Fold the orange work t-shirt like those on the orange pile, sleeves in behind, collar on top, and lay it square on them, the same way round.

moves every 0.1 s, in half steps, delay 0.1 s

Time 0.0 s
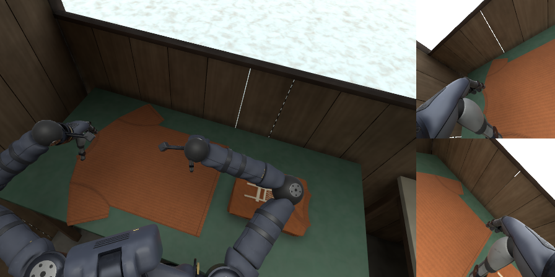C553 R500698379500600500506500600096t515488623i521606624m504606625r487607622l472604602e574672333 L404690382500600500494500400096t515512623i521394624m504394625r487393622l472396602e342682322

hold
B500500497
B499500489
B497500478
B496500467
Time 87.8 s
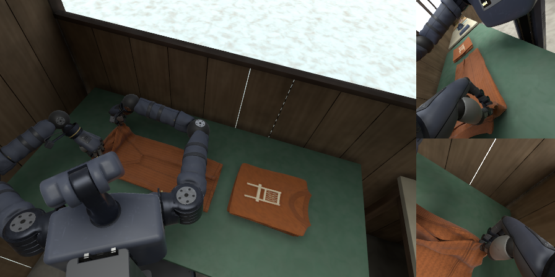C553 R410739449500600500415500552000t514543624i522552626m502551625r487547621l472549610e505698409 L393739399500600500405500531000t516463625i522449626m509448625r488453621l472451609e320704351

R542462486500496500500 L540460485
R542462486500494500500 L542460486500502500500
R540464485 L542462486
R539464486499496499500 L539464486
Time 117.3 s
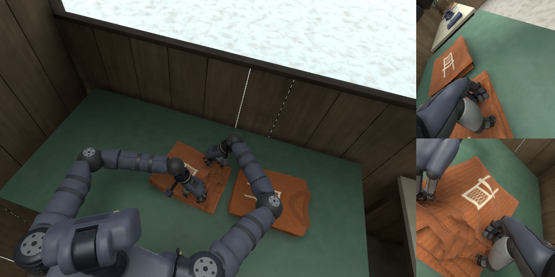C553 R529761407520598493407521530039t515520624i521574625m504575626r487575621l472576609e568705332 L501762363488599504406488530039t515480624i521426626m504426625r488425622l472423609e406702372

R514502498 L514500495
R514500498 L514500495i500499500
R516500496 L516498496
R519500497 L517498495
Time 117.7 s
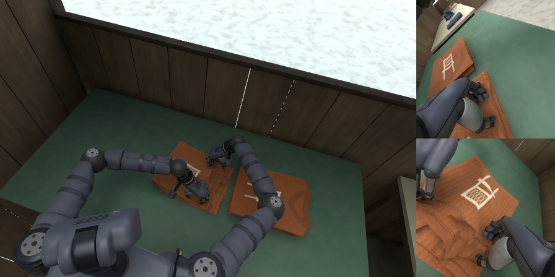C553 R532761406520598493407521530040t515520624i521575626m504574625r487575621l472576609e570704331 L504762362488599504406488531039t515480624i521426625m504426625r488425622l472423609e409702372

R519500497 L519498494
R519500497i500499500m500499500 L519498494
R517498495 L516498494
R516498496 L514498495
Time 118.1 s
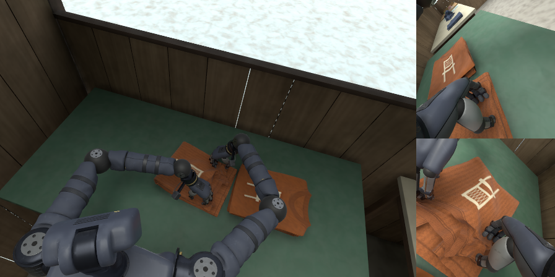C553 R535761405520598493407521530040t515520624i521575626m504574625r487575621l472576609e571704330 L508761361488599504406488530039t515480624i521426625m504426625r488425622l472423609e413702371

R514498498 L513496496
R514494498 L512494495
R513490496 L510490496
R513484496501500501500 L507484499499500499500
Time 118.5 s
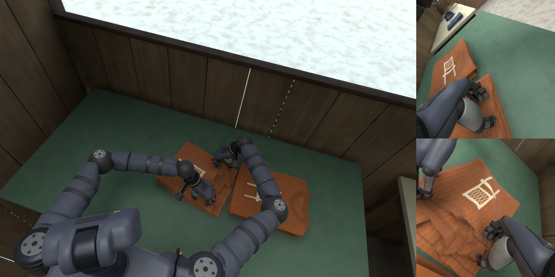C553 R539760405520598493407521530039t515520624i521574626m504574625r487575621l472576609e572704328 L511760360488599504406488530039t515480624i521426625m504426625r488425622l472423609e416702371

R510478496 L507480499499500496500e501488501
R509476498501500501500 L506478497
R504474499m500501500 L507476496500500497500
R503474500500500503500 L510476496499500496500
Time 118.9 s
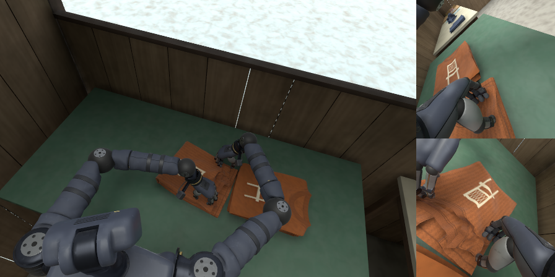C553 R541756404519598494407520530039t515520624i521574626m504574625r487575621l472576609e574702327 L513756359490599503405490530039t515480624i521426625m504426625r488425622l472423609e417700371

R503474500500500503500 L510474496497500494500
R503472500500500503500 L513470496497500494500
R500466500501500504500 L514468495499500493500
R501464501501500504500 L516464494498500491500
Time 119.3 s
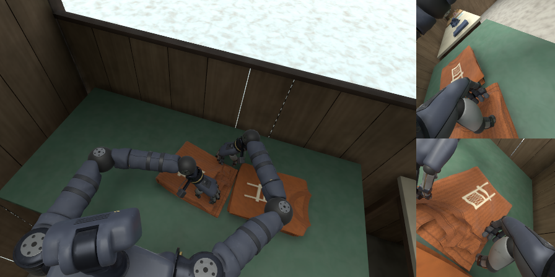C553 R542751404517598494406518530039t515520624i521574626m504574625r487575621l472576609e574700327 L515751358494600502405494531039t515480624i521426625m504426625r488425622l472423609e417698371

R501464501501500504500 L516462494498500491500
R500462503503500506500 L517460495496500490500
R501458501503500506500e504480499 L517456492496500490500e503486500
R501456501503500506500 L519454491495500488500e506484500
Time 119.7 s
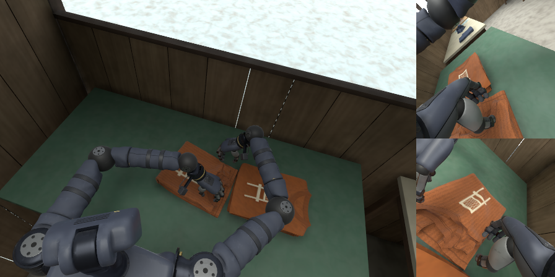C553 R542742404513599495406514531039t515520624i521574626m504574625r487575621l472576609e575698326 L519742357501600500405501531039t515480624i521426625m504426625r488425622l472423609e418697371

R501468501501500504500 L516468494498500491500
R500486500 L506488497
R500498500
L499500501
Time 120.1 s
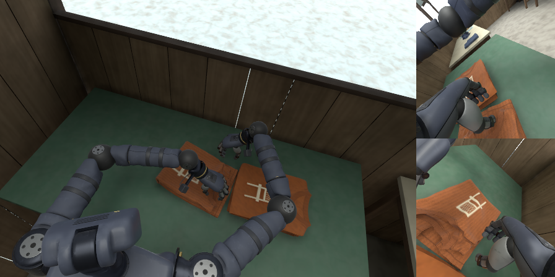C553 R542736405510599496405511531039t515520624i521574626m504574625r487575621l472576609e575695326 L522736356506600498405506531039t515480624i521426625m504426625r488425622l472423609e418694371

hold
R499500501 B500500499
R497500500 L499500501 B500500498
R497500500 L497500503 B501500496
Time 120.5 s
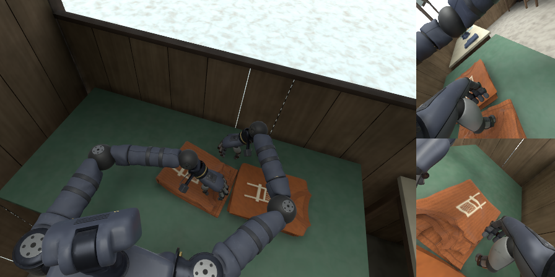C553 R542736405510599496405511531039t515520624i521574626m504574625r487575621l472576609e575695326 L522736356506600498405507531039t515480624i521426625m504426625r488425622l472423609e418694371

R496500501 L496500501 B501500494
R493500504500498500500 L494500500500498500500 B501500493
R490500504 L493500501 B501500492
R486498505500498500500 L491498502500498500500 B501500490
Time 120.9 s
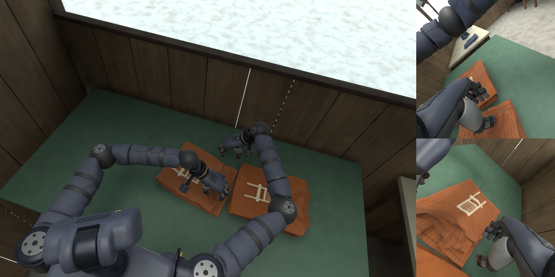C553 R543736404510599496406511532039t515520624i521574626m504574625r487575621l472576609e576695325 L523736355506600498405506531039t515480624i521426625m504426625r488425622l472423609e419694372

R481500506500496500500 L490500504500496500500 B501500488
R480500508500496500500 L488500505 B502500487
R478500509500496500500 L486500508500496500500 B502500486
R475500512500494500500 L483500508500494500500 B502500485
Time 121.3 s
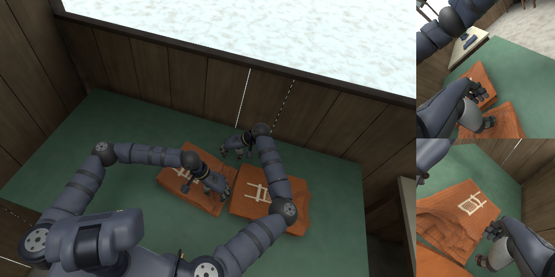C553 R545736403510599496406511533039t515520624i521574626m504574625r487575621l472576609e576695324 L524736354506600498406506533039t515480624i521426625m504426625r488425622l472423609e420694374

R471500513500494500500 L481500509500494500500 B502500483
R468498513500494500500 L480498510500494500500 B503500482
R467498514501494501500 L478500509500494500500 B503500481
R465500518501492501500 L477500513500492500500 B503500480
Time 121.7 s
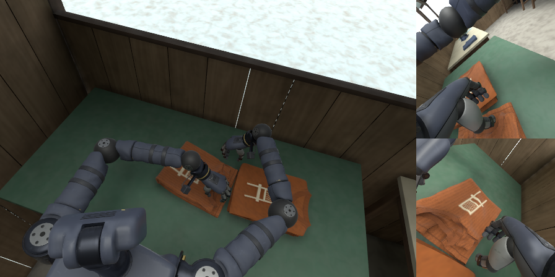C553 R546736402510599496406511533039t515520624i521574626m504574625r487575621l472576609e576695323 L525736354506600498406507533039t515480624i521426625m504426625r488425622l472423609e422694378

R462500518500492500500 L475500512500492500500 B503500479
R460500518500492500500 L474500513500492500500 B503500478
R458500520500492500500 L473500514500492500500 B503500478
R458500520500492500500 L473500514500492500500 B503500477
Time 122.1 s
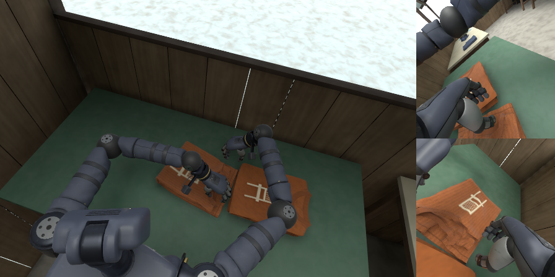C553 R546736402510599496406510534039t515520624i521574626m504574625r487575621l472576609e575696322 L525736354506600498406507534039t515480624i521426625m504426625r488425622l472423609e423694383

R457500521500492500500 L471500516500492500500 B503500477
R455500522500492500500e475492529 L470500514500492500500e464488506 B503500476
R455498522500490500500 L470500514500490500500e466490507 B504500476
R454498524501490499500 L470500517500490500500e467498506 B504500475
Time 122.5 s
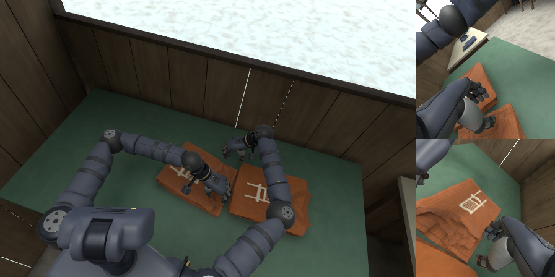C553 R547736401510599496407511534039t515520624i521574626m504574625r487575621l472576609e574695321 L525736353507600498406507534039t515480624i521426625m504426625r488425622l472423609e424693388

R452500525500490500500 L468500519499492501500e467498506 B504500475
R452500525500490500500 L468500516500492500500 B503500476
R451500523500490500500 L468500516500490500500 B503500476
R451498523500490500500 L468498519500490500500 B503500476
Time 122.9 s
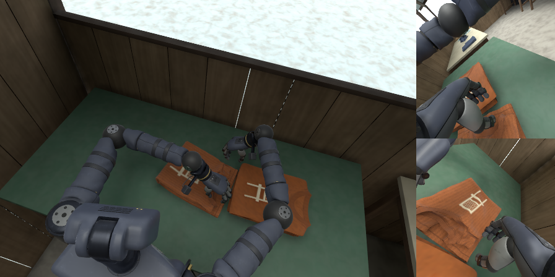C553 R547736401510599496407511534039t515520624i521574626m504574625r487575621l472576609e570695321 L525736353507600497406507534039t515480624i521426625m504426625r488425622l472423609e426692394

R452500522500492500500 L470498517500490500500 B504500476
R454500524500492500500e469490526 L470500517500490500500 B503500477
R454500524500490500500 L470500517501490501500 B503500477
R455500522501490499500 L470500514501492501500 B503500478
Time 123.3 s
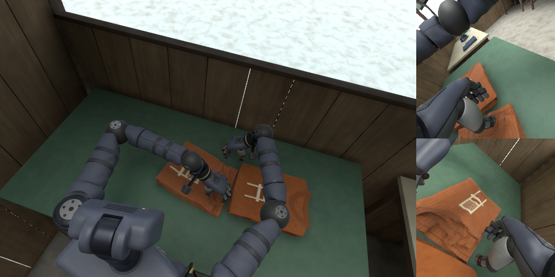C553 R547736402510599495407511534039t515520624i521574626m504574625r487575621l472576609e568694321 L525736353507600497406507534039t515480624i521426625m504426625r488425622l472423609e427691398

R455500522501492499500 L470500514500492500500 B503500479
R458500522501492501500 L472500517500490500500 B503500480
R458500522500492500500 L474500516499490501500 B503500481
R460500521500492500500 L475500515499492501500 B503500482
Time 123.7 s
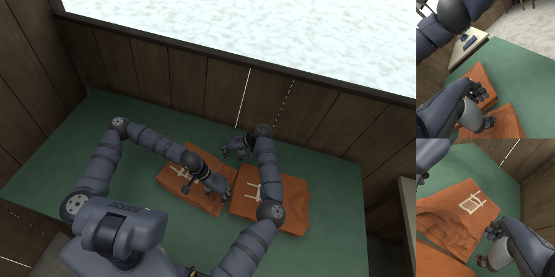C553 R546736402510599496407511534039t515520624i521574626m504574625r487575621l472576609e565693321 L525736354507600498406507533039t515480624i521426625m504426625r488425622l472423609e429691402

R462498518500492500500 L475500515500494500500 B502500483
R464498517500492500500 L477500513500494500500 B502500484
R467500517500492500500 L478500512500494500500 B502500485
R470500517500494500500 L480500510500494500500 B502500487
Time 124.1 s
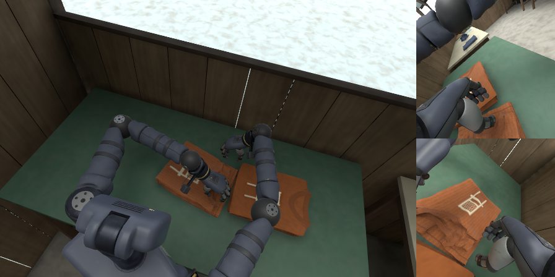C553 R545736402510599496406511533039t515520624i521574626m504574625r487575621l472576609e561693322 L524736354506600497406507533039t515480624i521426625m504426625r488425622l472423609e430691405

R473500514500494500500 L481500512500494500500 B502500489
R474500513500494500500 L483500511500494500500 B502500490
R475500512500496500500 L486500508500494500500 B501500491
R480498510500496500500 L487500507 B501500493
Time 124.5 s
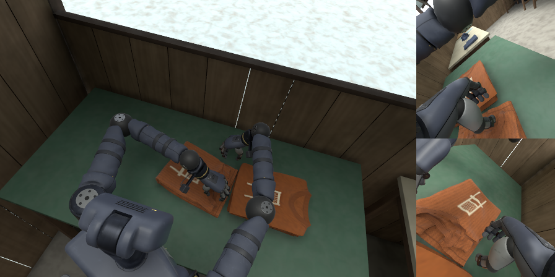C553 R544736404510599496406511532039t515520624i521574626m504574625r487575621l472576609e556692324 L524736355507600497406507532039t515480624i521426625m504426625r488425622l472423609e430691407

R486498508 L488498505500498500500 B501500494
R486500508501498499500 L491498505500496500500 B500500496
R490500507500498500500 L494500505
R490500504500496500500 L494500503 B500500500
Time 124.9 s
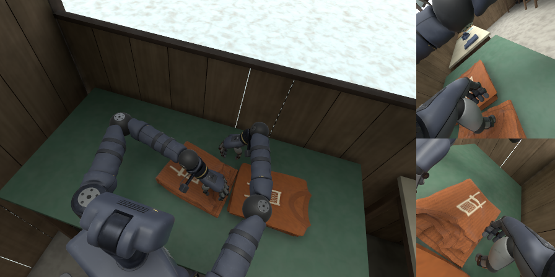C553 R543736404510599496406511532039t515520624i521574626m504574625r487575621l472576609e554692324 L523736356507600497405507531039t515480624i521426625m504426625r488425622l472423609e429691408

R490498504 L494500503
L497500503500498500500
R499500501
hold
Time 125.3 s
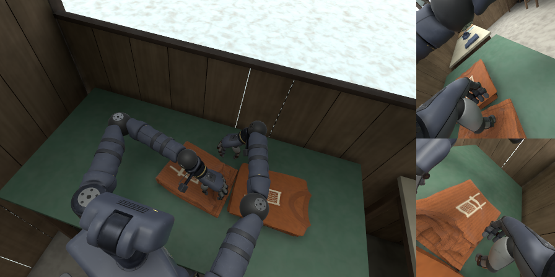C553 R541736405510599496405511530039t515520624i521574626m504574625r487575621l472576609e551691326 L522736356507600497405507530039t515480624i521426625m504426625r488425622l472423609e428691408

hold
R513498493501500501500t500501500i500498500m500499500r500499500l500498500 L490498507t500498500i500502500m500502500r500502500l500501500
R527496486501500504500t500504500i500497499r500497500e529494484 L478496515501500501500t500496500m500501500l500502500
R538496479501502504500t501512498i500493498m500497499 L471496519501502504500t501489498i500506499m500503499r500502500
R542494475501502504500t500503500i500498500m500499500 L468496521501502504500t500499500i500501500m500501500
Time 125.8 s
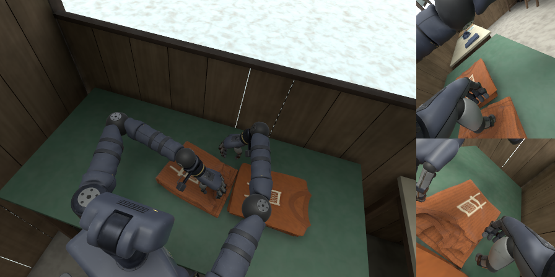C553 R544736404509600497405509530037t515521624i521572626m504574625r487574621l472575609e554691324 L520735358506600498405507530036t515479624i521427625m504427625r488426622l472424609e425691408

R545494469501502507500t499498500i500502500m500499500 L465494527501502504500t500503500
R547494465502502509500t499494501i500504501 L465494533501502504500
R545496461503502506500 L466494537503502506500
R543494458503502506500 L470494538503502506500
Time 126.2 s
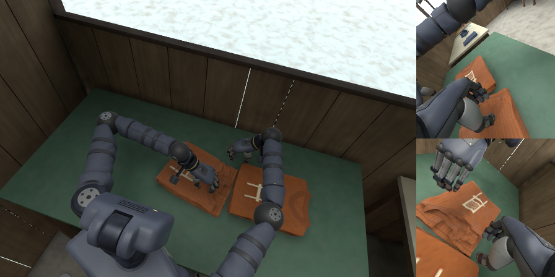C553 R553734397504600498405505532034t515523624i521571625m504572625r487572621l472575609e564692317 L512734364503600499405504532034t515478624i521428625m504428625r488427622l472425609e416690407

R533494453503502506500 L480496540501504504500
R522496453501502504500 L490496542
R506498454500504503500 L502498544501504501500
R492500450 L514500550501504501500
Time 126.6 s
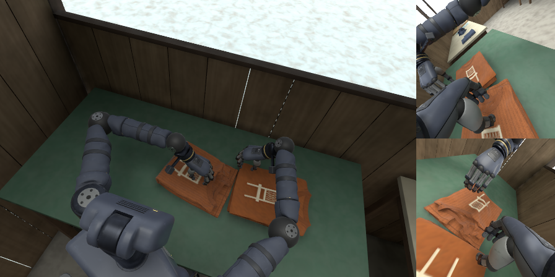C553 R561733388501600500406501533036t515522624i521572625m504572625r487572621l472575609e575695306 L507733372500600500406501534035t515479624i521428625m504428625r488427622l472425609e409690406

R480500440499502501500 L525500556500504500500e515498505
R473500430499504501500 L530500562500506500500
R469500422 L534500561500506500500
R468500421500504500500 L536500559500504500500
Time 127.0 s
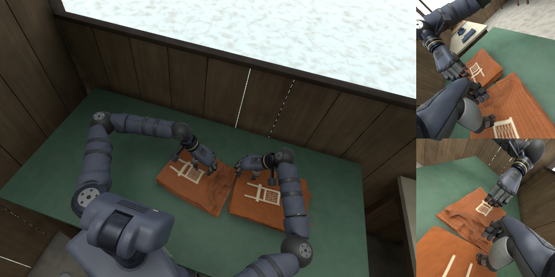C553 R556733373500600500407500536036t515522624i521572625m504572625r487572621l472575609e585700288 L513733386500600500407500538035t515479624i521428625m504428625r488427622l472425609e414691407

R469500428500504500500e527506432 L536500551500504500500
R469500439499504501500e519500447 L535500541500504500500
R467500452e513500458 L537502531501504499500
R463502463499504501500 L540504523
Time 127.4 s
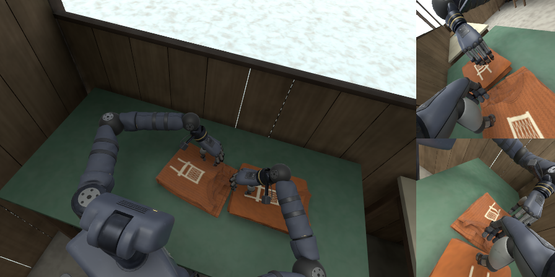C553 R550733359501600500408501539036t515522624i521572625m504572625r487572621l472575609e589700278 L520733396500600499409500541035t515479624i521428625m504428625r488427622l472425609e420692408

R456506473 L545506516501502501500
R450508481500502500500 L548508510501502501500
R447510487500504500500 L551508505501502499500
R445510491 L548508502501502499500
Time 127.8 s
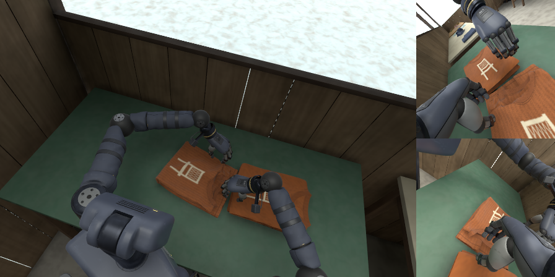C553 R541734353500600500409500541036t515522624i521572625m504572625r487572621l472575609e590701274 L529735400499600500409500542035t515479624i521428625m504428625r488427622l472425609e431693408

R449508495501502501500 L543508499
R455506498501502501500 L538508497e538494494
R459506500e497498514 L534506496
R467504500500502500500 L528504496500502500500
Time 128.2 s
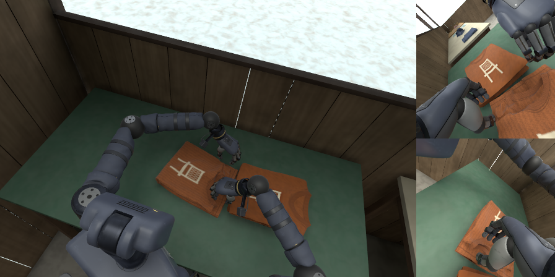C553 R530736352500600500410500543036t515522624i521572625m504572625r487572621l472575609e590703276 L539737400500600500410500543035t515479624i521428625m504428625r488427622l472425609e440693406

R482502501 L516502496
hold
hold
hold
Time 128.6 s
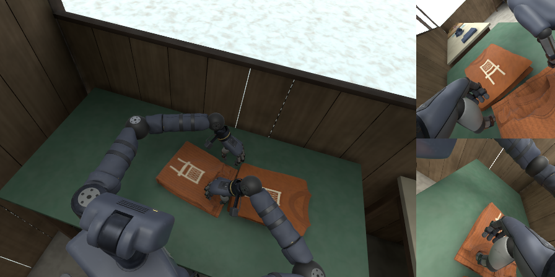C553 R525737352500600500410500544036t515522624i521572625m504572625r487572621l472575609e589702278 L543737399499600500410500544035t515479624i521428625m504428625r488427622l472425609e444692405

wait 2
L499498501 B500500499
R499500501 B500500498
L497500503500498500500 B500500496
R497500503500498500500 L494500503 B500500495
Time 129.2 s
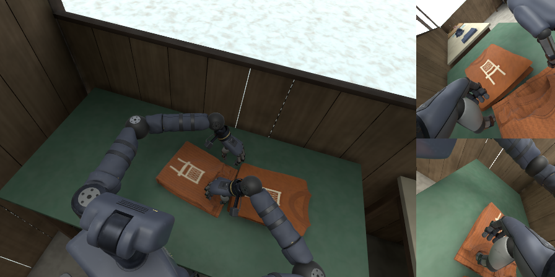C553 R525737352500600500410500544036t515522624i521572625m504572625r487572621l472575609e589702278 L543737399500600500410500544035t515479624i521428625m504428625r488427622l472425609e444692405

R497498503 L494500503 B500500493
R496498504500498500500 L493500504500498500500 B500500492
R494500505500498500500 L490500507 B500500490
R493500507500498500500 L487500509500496500500 B500500489
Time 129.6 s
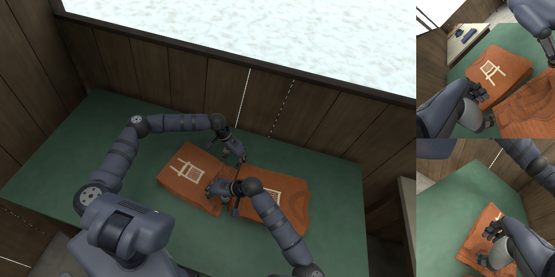C553 R526737351500600500411500545036t515522624i521572625m504572625r487572621l472575609e589702276 L544737398500600500411500545035t515479624i521428625m504428625r488427622l472425609e445692406

R491500508500496500500 L485500511 B500500488
R488500511500496500500 L481500512500496500500 B500500487
R485500511500496500500 L478500515500496500500 B500500486
R487500512500494500500 L478500515500496500500 B500500485
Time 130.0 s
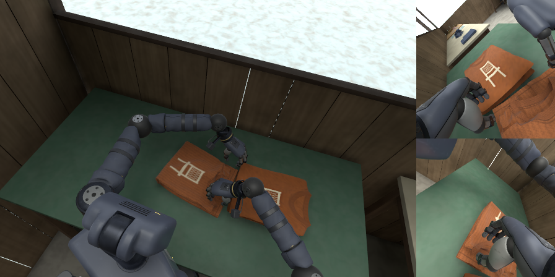C553 R527737351500600500411500546036t515522624i521572625m504572625r487572621l472575609e588702275 L545737397500600500411500546035t515479624i521428625m504428625r488427622l472425609e446693407

R487500512500494500500 L477500516500494500500 B500500483
R485500514500494500500 L475500517500494500500 B500500482
R482500513500494500500 L474500519500494500500 B500500481
R482500516500494500500 L471500521500492500500 B500500481
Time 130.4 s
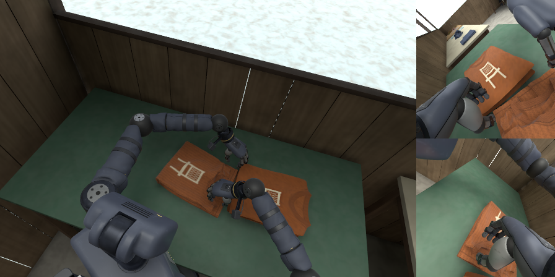C553 R528737350500600500411500546036t515522624i521572625m504572625r487572621l472575609e586703273 L547737397500600500412500547035t515479624i521428625m504428625r488427622l472425609e447693409

R481500518500492500500 L468500521500492500500 B500500480
R479500519500492500500 L467500523500492500500 B500500479
R478500518500492500500 L467500523500492500500 B500500478
R479498519500492500500 L466500526500492500500 B500500477
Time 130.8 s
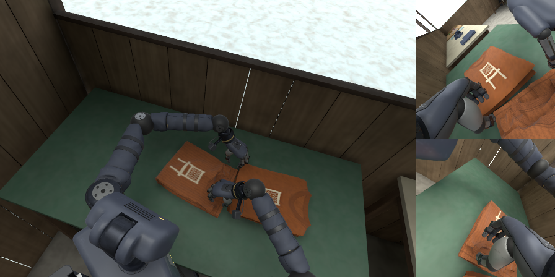C553 R528737349500600500412500547036t515522624i521572625m504572625r487572621l472575609e584703271 L547737396500600500412500547035t515479624i521428625m504428625r488427622l472425609e448693411

R478498520500492500500 L464498525500492500500 B500500477
R476500522500492500500 L462498527500492500500 B500500477
R476500522500490500500 L461500528500492500500 B500500476
R476500522500490500500e487496533 L461500528500492500500 B500500475
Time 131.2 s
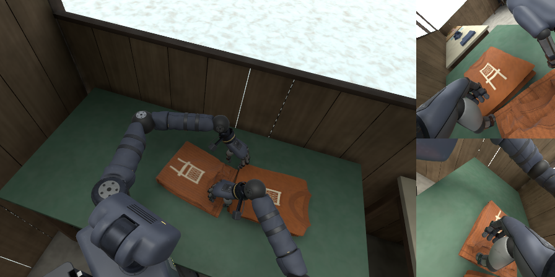C553 R528737349500600499412500547036t515522624i521572625m504572625r487572621l472575609e581703269 L548737396500600500412500547035t515479624i521428625m504428625r488427622l472425609e449693413

R476500522500492500500e489496529 L462500527500490500500 B500500475
R475500523503492500500e489496529 L461500528499490501500 B500500476
R474498524503490500500 L459500529499490501500 B500500476
R474498524500490500500 L459500529500490500500e452492504 B500500475
